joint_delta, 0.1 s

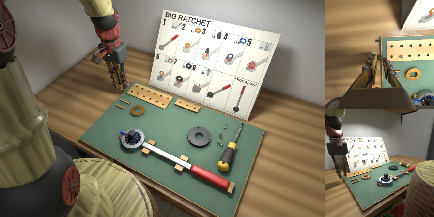R joints -27 15 43 87 0 36 29, 516 252 53, -1 0 -100, -4 -100 0, 17. Torso joints 265. Camera 18 -244 654, 56 35 -75, 47 -88 -6

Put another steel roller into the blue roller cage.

R500502502499497492503500
